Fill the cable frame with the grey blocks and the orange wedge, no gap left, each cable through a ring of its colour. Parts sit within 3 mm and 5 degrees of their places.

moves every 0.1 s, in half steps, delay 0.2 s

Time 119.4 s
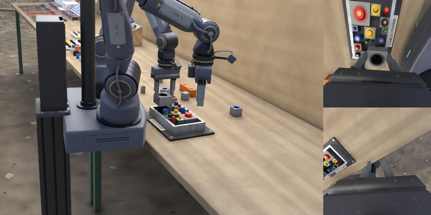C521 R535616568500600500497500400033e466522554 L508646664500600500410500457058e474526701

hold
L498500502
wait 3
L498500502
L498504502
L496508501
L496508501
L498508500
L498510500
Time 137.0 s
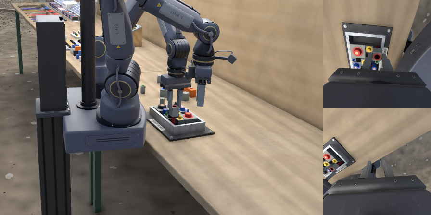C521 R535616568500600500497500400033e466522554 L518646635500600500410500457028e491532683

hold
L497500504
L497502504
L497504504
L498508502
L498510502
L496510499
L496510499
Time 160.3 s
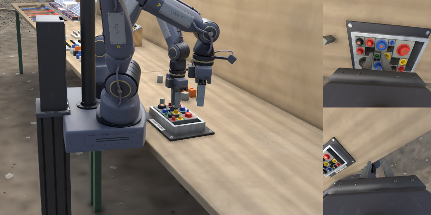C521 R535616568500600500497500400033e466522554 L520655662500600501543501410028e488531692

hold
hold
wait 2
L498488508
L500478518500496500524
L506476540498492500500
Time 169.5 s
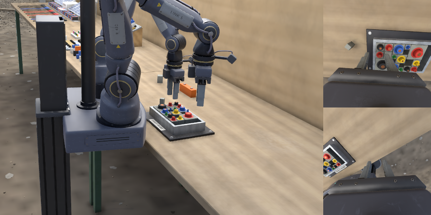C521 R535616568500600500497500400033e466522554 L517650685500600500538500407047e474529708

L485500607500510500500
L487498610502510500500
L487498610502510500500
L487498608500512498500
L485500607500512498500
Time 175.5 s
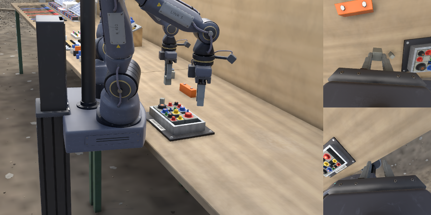C521 R535616568500600500497500400033e466522554 L513642719500600500525500403028e458528716

L510498394500492500500
L510500394498492500500
L510500394498492500500
L508500396498492500500
L508498394498490500500
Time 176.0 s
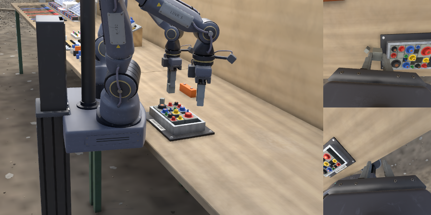C521 R535616568500600500497500400033e466522554 L516642689500600501533500405028e466527711

L511498392500490500500
L510498394500492500500
L510498396498492500500
L508500406498492500500
L505504420498494500500
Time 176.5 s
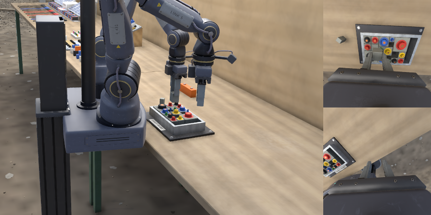C521 R535616568500600500497500400033e466522554 L519642663500600501539501408028e477528702

L504508436
L503510454
L501512476
L499512494
hold
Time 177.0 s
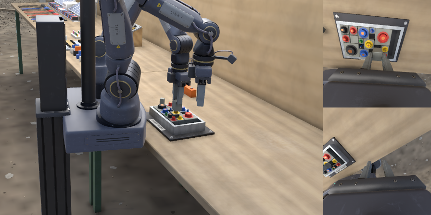C521 R535616568500600500497500400033e466522554 L521644645500600500543500410028e487530689

hold
L498500502
hold
hold
hold
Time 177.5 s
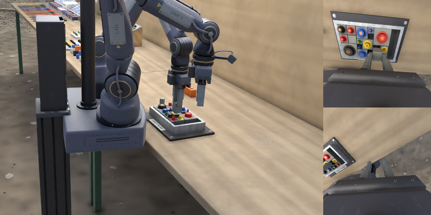C521 R535616568500600500497500400033e466522554 L521646644500600500543500410028e489531688

hold
hold
L495498503
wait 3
L500500502
L500502502502498498500
L500504502
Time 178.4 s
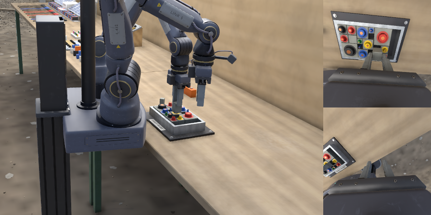C521 R535616568500600500497500400033e466522554 L521646645500600500543500410028e488531688

L498508502
L498510502
L498510502
L498508502
L498508502
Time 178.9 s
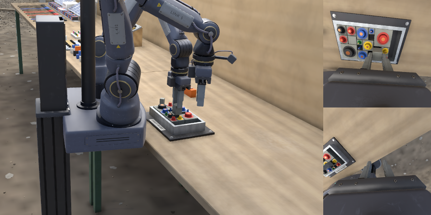C521 R535616568500600500497500400033e466522554 L521648645500600501543501410028e490532687

L498510500
L498510500
L498510502
L496508501
L496508499e509506504
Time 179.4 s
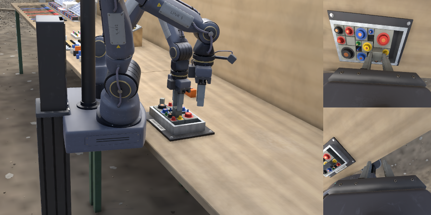C521 R535616568500600500497500400033e466522554 L522651645500600501543501410028e492533686

L498508500e509508504
L498510502e508506500
L498510502e507504495
L498508502500500500510e505502495
L498504500498502500506
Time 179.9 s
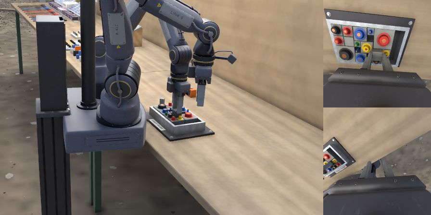C521 R535616568500600500497500400033e466522554 L521654645500600501544501410028e494534685

L498502500
L498500502500500500500
hold
hold
hold
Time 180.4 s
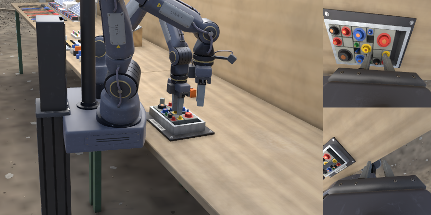C521 R535616568500600500497500400033e466522554 L522655645500600500543500410034e495535685

hold
L497488507500498498500
L499478518500496498503
L498476540502492498500
L498480565502490498500
L497486587505486497500
L499492602505484497500
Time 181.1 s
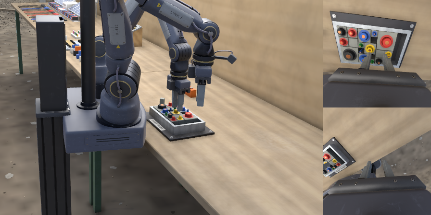C521 R535616568500600500497500400033e466522554 L522652649501600501546501411034e491532688

L500496606505484497500
L499498610505484497500
L497498607507484495500
L497498607507482495500
L500498606505482497500
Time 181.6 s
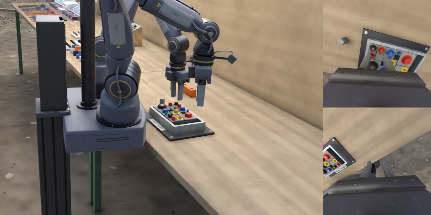C521 R535616568500600500497500400033e466522554 L522650679504600506560502420037e478529702

L500498606505484497500
L499498608507484497500
L499498610507484495500
L497498607507484495500e482506531
L499498608507482497500
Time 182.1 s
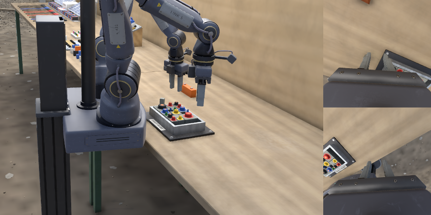C521 R535616568500600500497500400033e466522554 L522649706505599511571504429037e472529709

L499498608505482497500
L500498606505484495500
L497498607507484495500
L497498607507484497500
L499498608505482497500
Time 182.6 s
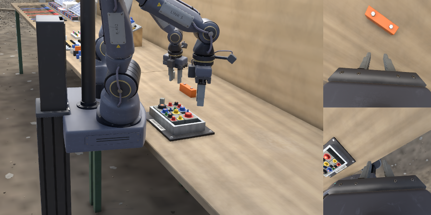C521 R535616568500600500497500400033e466522554 L522649736507598516581504442037e469531717

L499498608505482495500
L498498604507484495500
L498498606507484495500
L497498607505484497500
L498498606505484497500
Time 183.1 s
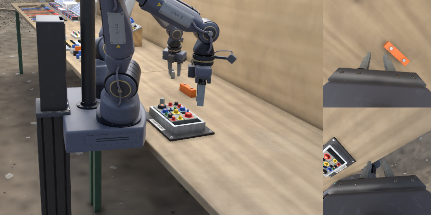C521 R535616568500600500497500400033e466522554 L522649765507597522590504456037e470536724

L500498606507482495500
L500496606507482495500
L498496606507484497500
L498498606505484497500e508554542
L497500607505484495500e510562545
